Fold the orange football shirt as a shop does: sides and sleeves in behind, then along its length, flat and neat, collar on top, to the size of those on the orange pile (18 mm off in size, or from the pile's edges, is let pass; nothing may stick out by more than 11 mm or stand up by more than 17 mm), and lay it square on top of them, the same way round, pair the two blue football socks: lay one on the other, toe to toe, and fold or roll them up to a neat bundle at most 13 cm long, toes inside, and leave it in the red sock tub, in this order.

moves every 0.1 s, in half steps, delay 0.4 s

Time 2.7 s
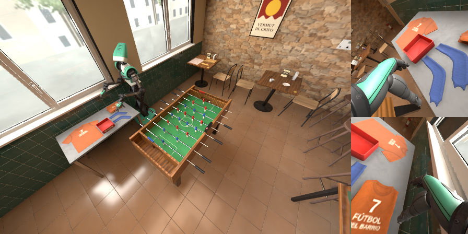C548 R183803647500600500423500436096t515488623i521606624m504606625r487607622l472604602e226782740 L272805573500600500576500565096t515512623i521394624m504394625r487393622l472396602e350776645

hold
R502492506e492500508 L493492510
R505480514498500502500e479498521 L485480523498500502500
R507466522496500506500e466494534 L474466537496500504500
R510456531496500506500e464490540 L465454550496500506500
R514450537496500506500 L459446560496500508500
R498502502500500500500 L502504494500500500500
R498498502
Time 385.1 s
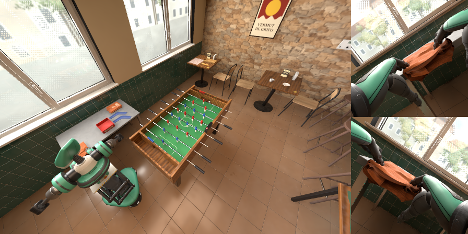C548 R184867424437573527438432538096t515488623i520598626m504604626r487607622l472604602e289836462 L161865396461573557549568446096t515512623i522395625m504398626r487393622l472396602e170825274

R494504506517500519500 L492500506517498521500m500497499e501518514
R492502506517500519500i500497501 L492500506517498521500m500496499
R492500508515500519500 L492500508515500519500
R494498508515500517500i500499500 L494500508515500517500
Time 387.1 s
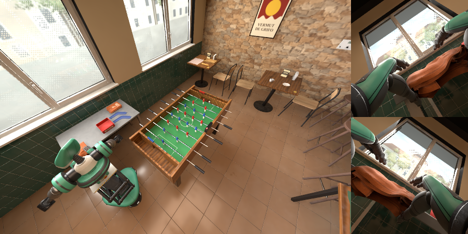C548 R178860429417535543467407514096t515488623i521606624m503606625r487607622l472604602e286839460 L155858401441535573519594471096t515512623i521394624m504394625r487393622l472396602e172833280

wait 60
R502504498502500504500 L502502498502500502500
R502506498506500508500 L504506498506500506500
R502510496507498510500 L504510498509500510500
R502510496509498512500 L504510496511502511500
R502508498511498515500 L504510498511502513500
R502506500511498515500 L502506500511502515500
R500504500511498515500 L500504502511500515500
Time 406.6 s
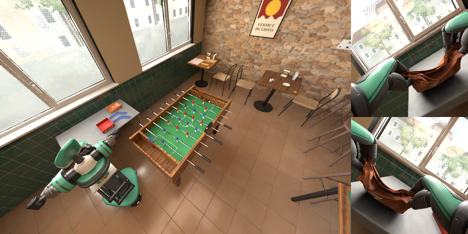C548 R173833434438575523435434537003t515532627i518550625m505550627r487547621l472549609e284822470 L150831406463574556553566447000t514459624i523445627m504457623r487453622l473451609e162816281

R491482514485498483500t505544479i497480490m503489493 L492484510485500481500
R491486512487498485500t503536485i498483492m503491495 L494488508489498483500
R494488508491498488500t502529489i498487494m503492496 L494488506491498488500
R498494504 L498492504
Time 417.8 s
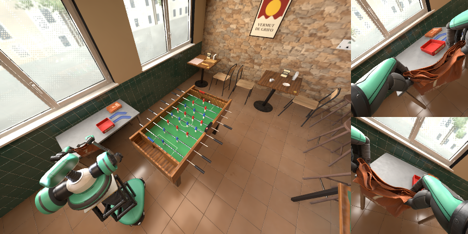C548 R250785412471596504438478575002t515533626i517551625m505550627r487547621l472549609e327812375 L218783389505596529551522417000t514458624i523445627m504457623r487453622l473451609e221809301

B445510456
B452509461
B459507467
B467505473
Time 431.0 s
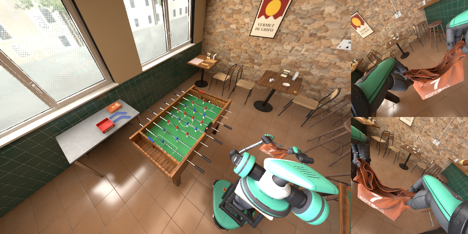C548 R757785381498596529560478577002t515532627i522549625m505550627r487547621l472549609e738812297 L728783406529596501431522432000t514458624i523444627m504457623r487453622l473451609e642809384

B536501503
B534501503
B532502503
B530502503
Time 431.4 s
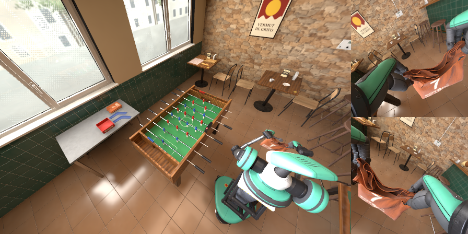C548 R766785395498596529559478578002t515532627i522549625m505550627r487547621l472549609e748812311 L737783420529596502431522431000t514458624i523444627m504457623r487453622l473451609e651809397

B529501503
B527501503
B525501503
B523501502
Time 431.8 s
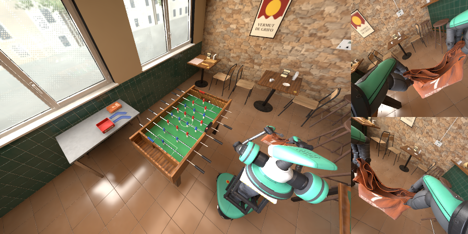C548 R774785407497596529558478578002t515532627i522549625m505550627r487547621l472549609e757812323 L745783432529596502432522430000t514458624i523444627m504457623r487453622l473451609e659809408

B521501502
B518501502
B516501502
B515501501
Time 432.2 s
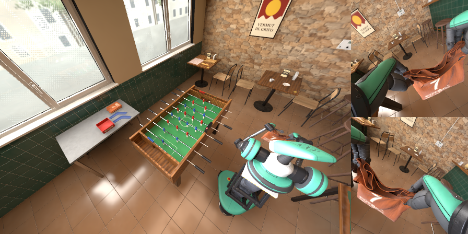C548 R780785416497596529557478579002t515532627i522549625m505550627r487547621l472549609e763812332 L750783441529596502433522430000t514458624i523444627m504457623r487453622l473451609e665809416

B513501501
B510500501
B507500501
B505500500
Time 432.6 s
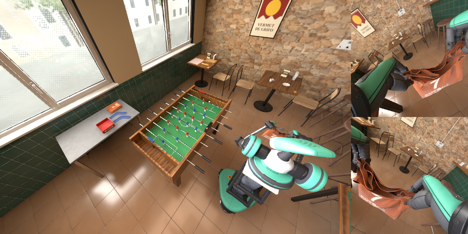C548 R784785423497596529557478579002t515532627i522549625m505550627r487547621l472549609e768812338 L754783447529596502433522429000t514458624i523444627m504457623r487453622l473451609e669809422

B503500500
hold
B502500500
B504500500
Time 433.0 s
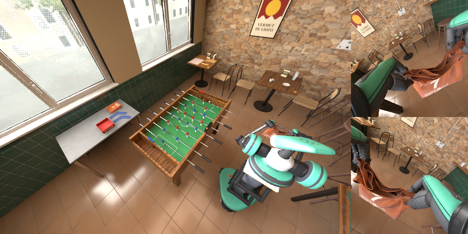C548 R786785426497596529557478579002t515532627i522549625m505550627r487547621l472549609e770812341 L756783450529596502433522429000t514458624i523444627m504457623r487453622l473451609e671809425

B507500501
B509500501
B511500500
B514500500
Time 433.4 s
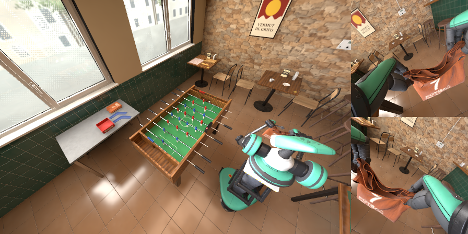C548 R786785426497596529557478579002t515532627i522549625m505550627r487547621l472549609e771812342 L756783450529596503433522429000t514458624i523444627m504457623r487453622l473451609e672809425

B516500500
B518500500
B520500500
B523500501
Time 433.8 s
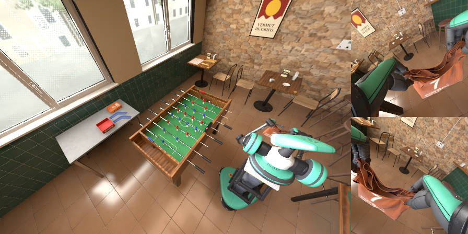C548 R789785430497596529557478579002t515532627i522549625m505550627r487547621l472549609e774812346 L759783454529596503433522429000t514458624i523444627m504457623r487453622l473451609e675809429

B525500501
B527500501
B528500501
B530500501
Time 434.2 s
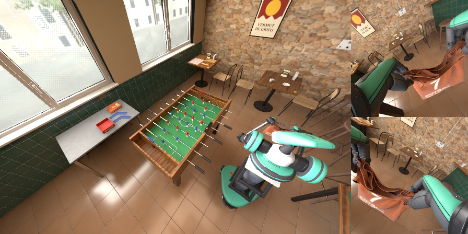C548 R794785437497596529557478579002t515532627i522549625m505550627r487547621l472549609e779812352 L764783461529596503433522429000t514458624i523444627m504457623r487453622l473451609e680809436

B532500500
B534500500
B536500501
B537500501
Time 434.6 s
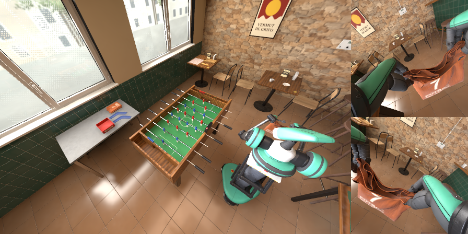C548 R802785446497596529556478580002t515532627i522549625m505550627r487547621l472549609e787812362 L772783471529596503433522429000t514458624i523444627m504457623r487453622l473451609e687809445

B539500501
B540500501
B541500501
B541500501
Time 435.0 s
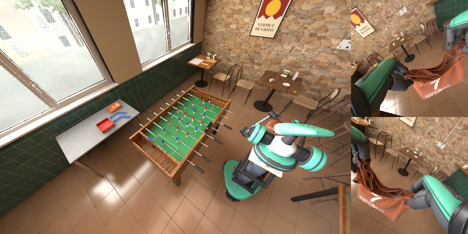C548 R810785457497596529556478580002t515532627i522549625m505550627r487547621l472549609e794812371 L780783481529596503434522429000t514458624i523444627m504457623r487453622l473451609e694809453

B543500501
B544500501
B544500501
B545499501
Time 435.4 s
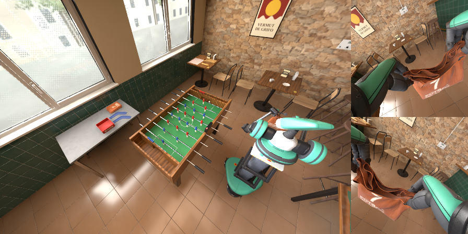C548 R822785472497596529556478580002t515532627i522549625m505550627r487547621l472549609e807812388 L792783496529596503434522428000t514458624i523444627m504457623r487453622l473451609e707809470

B546499501
B546500501
B545500501
B546500501
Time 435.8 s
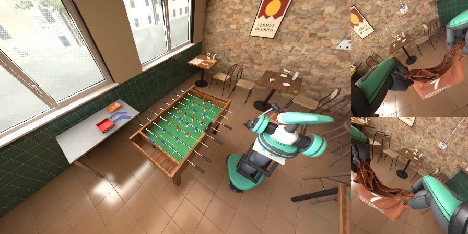C548 R834785487497596529556478580002t515532627i522549625m505550627r487547621l472549609e819812403 L803783511529596503434522428000t514458624i523444627m504457623r487453622l473451609e719809485

B546500502
B546500501
B545500501
B545500501
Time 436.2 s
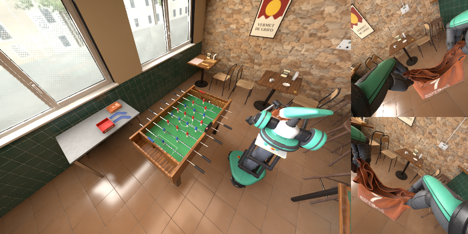C548 R846785503497596529555478580002t516532627i522549625m505550627r487547621l472549609e831812418 L816783527529596503434522428000t514458624i523444627m504457623r487453622l473451609e731809500

B544500501
B543500501
B542500501
B542500501
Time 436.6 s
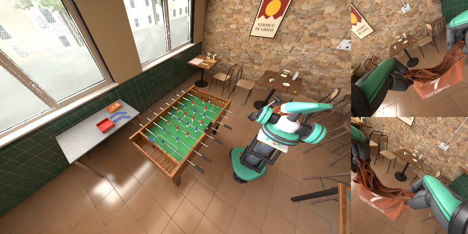C548 R858785519496596529555478580002t516532627i522549625m505550627r487547621l472549609e843812434 L827783543529596503434522428000t514458624i523444627m504457623r487453622l473451609e743809515

B541500501
B540500501
B538499501
B537499501
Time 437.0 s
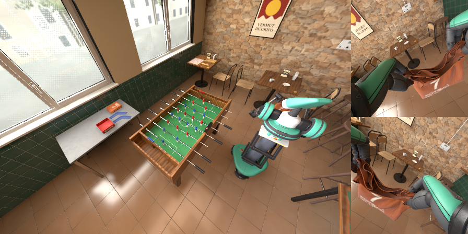C548 R869785533496596529555478581002t516532627i522549625m505550627r487547621l472549609e855812449 L838783557529596503435522428000t514458624i523444627m504457623r487453622l473451609e754809530

B535500501
B534500501
B532500501
B530500501
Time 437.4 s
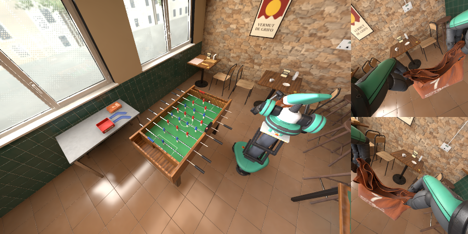C548 R878785545496596529555478581002t516532627i522549625m505550627r487547621l472549609e863812459 L847783569529596503435522427000t514458624i523444627m504457623r487453622l473451609e762809540

B528500500
B526500500
B524500501
B522500501
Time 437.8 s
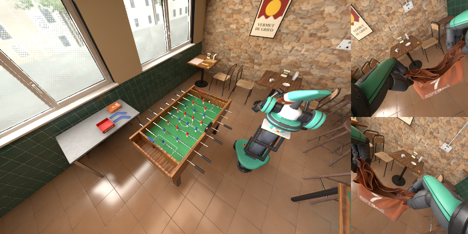C548 R886785557496596529554478581002t516532627i522549625m505550627r487547621l472549609e872812471 L856783580529596503435522427000t514458624i523444627m504457623r487453622l473451609e771809551

B521500500
B518500500
B516500501
B513500501
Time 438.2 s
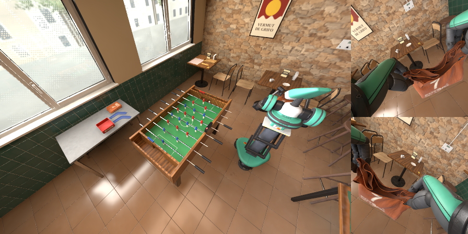C548 R893785567496596529554478581002t516532627i522549625m505550627r487547621l472549609e880812482 L863783590529596503435522427000t514458624i523444627m504457623r487453622l473451609e779809562

B511500500
B508500500
B506500500
B504500500
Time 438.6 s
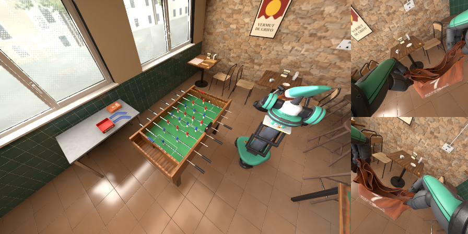C548 R898785572496596529554478581002t516532627i522549625m505550627r487547621l472549609e884812487 L867783596529596503435522427000t514458624i523444627m504457623r487453622l473451609e783809568

hold
B502500501
B504500503
B507500505
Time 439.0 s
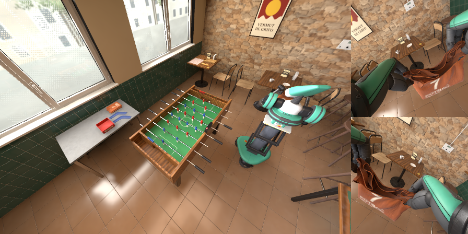C548 R899785574496596529554478581002t516532627i522549625m505550627r487547621l472549609e886812489 L869783598529596503435522427000t514458624i523444627m504457623r487453622l473451609e785809570

B509500506
B512500508
B515500510
B518500512
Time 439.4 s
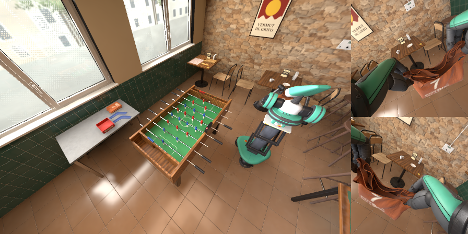C548 R899785575496596529554478581002t516532627i522549625m505550627r487547621l472549609e886812490 L868783599529596504436522427000t514458624i523444627m504457623r487453622l473451609e785809570

B521500513
B523500515
B525500517
B527500518
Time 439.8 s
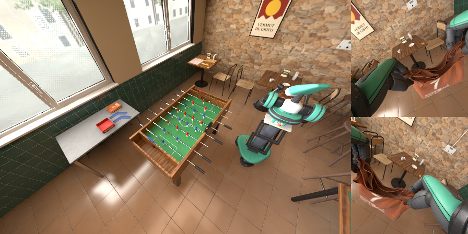C548 R901785584495596529551478583002t516532627i522549625m505550627r487547621l472549609e891812498 L869783606529596505438522425000t514458624i523444627m504457623r487453622l473451609e786809575

B530500519
B532500521
B533500522
B535500523
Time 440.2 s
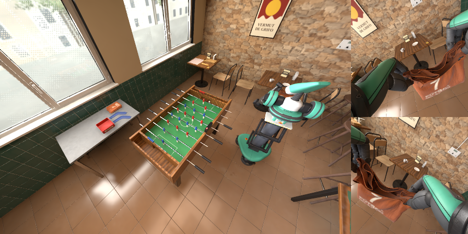C548 R902785597494596529547478585002t516532627i522549625m505550627r487547621l472549609e896812511 L870783617529596506442522422000t514458624i523444627m504457623r487453622l473451609e788809582

B537501524
B539501526
B540501527
B541500527
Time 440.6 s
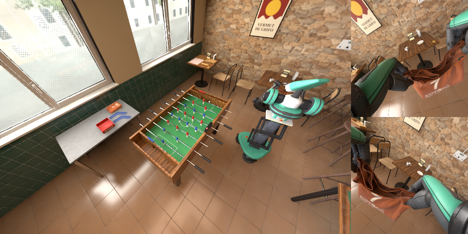C548 R904785614492596528542478588002t516532627i522550625m505550627r487547621l472549609e903812528 L870783632528596508447522418000t514458624i523444627m504457623r487453622l473451609e791809592

B542500528
B544500529
B545501529
B545501529
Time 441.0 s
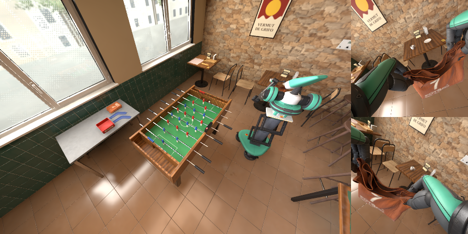C548 R903785635490596527534478591002t516532627i522550625m505550627r487547621l472549609e910812549 L868783651528596510454522414000t514458624i523444627m504457623r487453622l473451609e793809604

B545501530
B545501530
B545501530
B545501530
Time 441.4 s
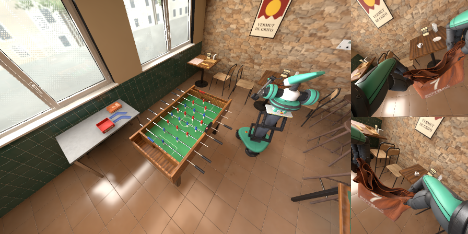C548 R901785658487596526526478594002t516532627i522550625m505550627r487547621l472549609e915812573 L865783671527596512461522411000t514457624i523445627m504457623r487453622l473451609e794809618

B545500530
B545500530
B545501529
B544501528
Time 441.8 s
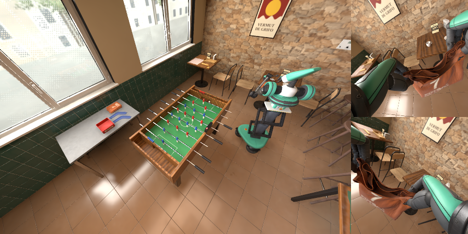C548 R897785681485596525518478596002t516532627i522550625m505550627r487547621l472549609e918812598 L859783691525596515469522407000t514457624i523445627m504457623r487453622l473451609e793809632

B542501528
Lt507461477 B541500528
B540500527
B539500526
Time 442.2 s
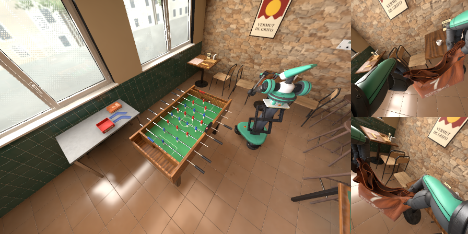C548 R891785704483596524509478597002t516532627i522550625m505550627r487547621l472549609e919812623 L853783710524596517477522405000t514457624i523445627m504457623r487453622l473451609e792809646

B538501524
B536501523
B534500522
B532500521
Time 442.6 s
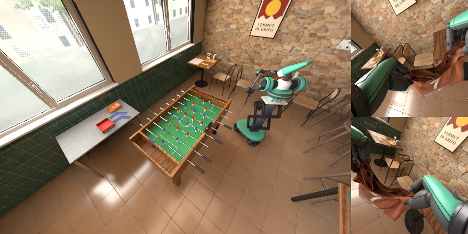C548 R883785724481596522501478597002t516532627i522550625m505550627r487547621l472549609e918812645 L845783727523596519485522404000t514457624i523444627m504457623r487453622l473451609e789809658

B530500520
B527500519
B525500517
B523500515
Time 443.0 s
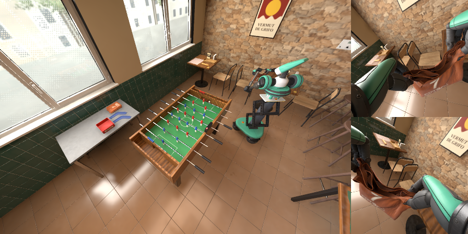C548 R876785741480596521495478597002t516532627i522550625m505550627r487547621l472549609e916812664 L837783741521596520492522403000t514457624i523444627m504457623r487453622l473451609e787809668

B521500513
B518500512
B515500510
B513500509
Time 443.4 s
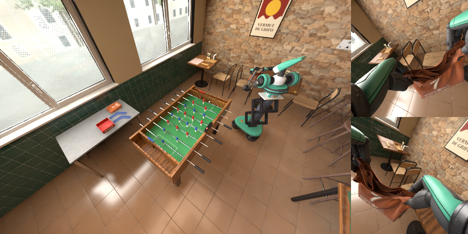C548 R869785752479596520490478597002t516532627i522550625m505550627r487547621l472549609e913812679 L831783751520596521497522403000t514457624i523444627m504457623r487453622l473451609e784809675

B510500507
B507500505
B504500503
hold
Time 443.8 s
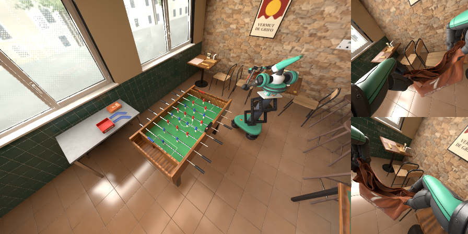C548 R865785760478596519487478597002t516532627i522550625m505550627r487547621l472549609e911812687 L827783757520596522500522402000t514457624i523444627m504457623r487453622l473451609e782809680

hold
hold
hold
hold
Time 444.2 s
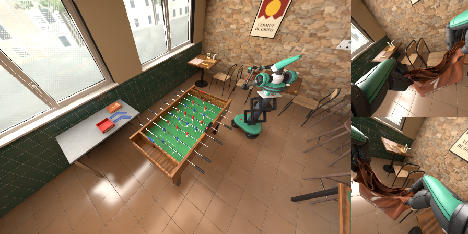C548 R864785762478596519486478596002t516532627i522550625m505550627r487547621l472549609e911812690 L825783759519596522501522402000t514457624i523444627m504457623r487453622l473451609e782809681

hold
hold
hold
hold
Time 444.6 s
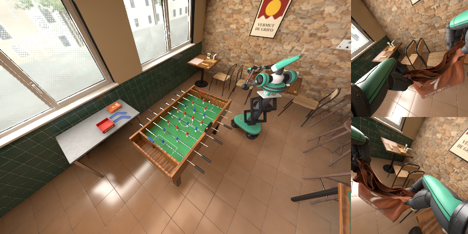C548 R864785762478596519486478596002t516532627i522550625m505550627r487547621l472549609e911812690 L825783758519596522501522403000t514457624i523444627m504457623r487453622l473451609e782809681

hold
B502500501
B505501503
B508501506
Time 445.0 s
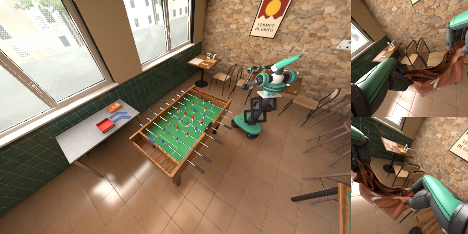C548 R864785762478596519486478596002t516532627i522550625m505550627r487547621l472549609e911812690 L825783758519596522501522403000t514457624i523444627m504457623r487453622l473451609e782809681

B511502508
B514503510
B517503512
B520503514
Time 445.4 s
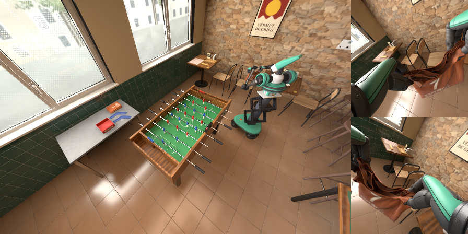C548 R862785763477596519485478596002t516532627i522550625m505550627r487547621l472549609e910812692 L824783760519596522502522403000t514457624i523444627m504457623r487453622l473451609e781809682

B522504516
B525505518
B528505519
B530505521
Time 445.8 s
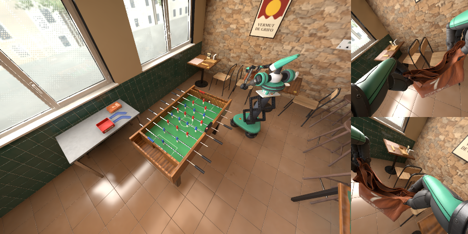C548 R856785770477596518482478596002t516532627i522550625m505550627r487547621l472549609e906812701 L818783765518596523505522403000t514457624i523445627m504457623r487453622l473451609e777809687

B532506523
B534507525
B537507526
B538507527
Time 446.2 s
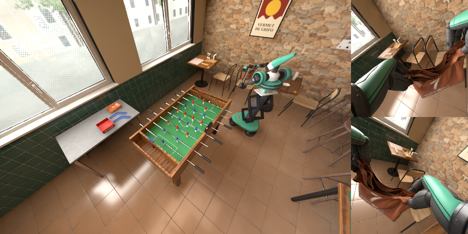C548 R847785780476596517477478595002t516532627i522550625m505550627r487547621l472549609e901812711 L809783773517596524510522403000t513457624i523445627m504457623r487453622l473451609e773809692

B540508528
B541508529
B542508530
B543508530
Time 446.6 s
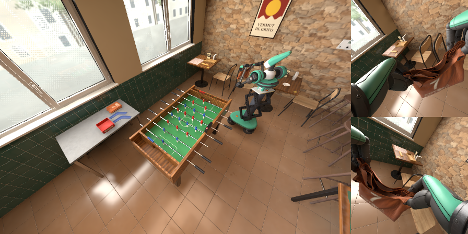C548 R829785796475596515469478592002t516532627i522550625m505550627r487547621l472549609e889812733 L792783786515596525518522404000t513457624i523445627m504457623r487453622l473451609e763809702

B544509531
B545509532
B545509532
B545508532
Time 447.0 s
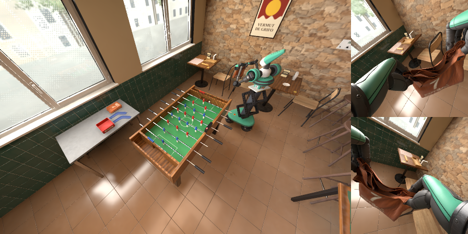C548 R810785810473596512461478589002t516532627i522550625m505550627r487547621l472549609e875812754 L774783797513596526527522406000t513457624i523445627m504457623r487453622l473451609e752809711

B545508532
B545509531
B544509531
B543508531
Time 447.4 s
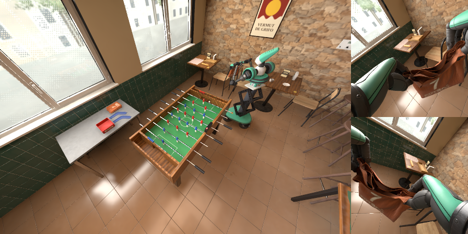C548 R791785823473596510454478586002t516532627i522550626m505550627r487547621l472549609e862812769 L756783807511596527534522409000t513457624i523445627m504457623r487453622l473451609e743809718

B542508530
B541508529
B540508528
B539507527
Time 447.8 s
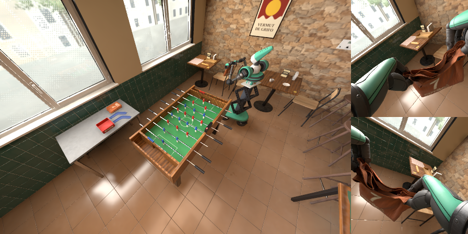C548 R765785836472596507445478580002t516532627i522550626m505550627r487547621l472549609e839812792 L732783816508596528544522413000t513457624i523445627m504457623r487453622l473451609e727809727

B537507526
B535507525
B532506523
B530505522
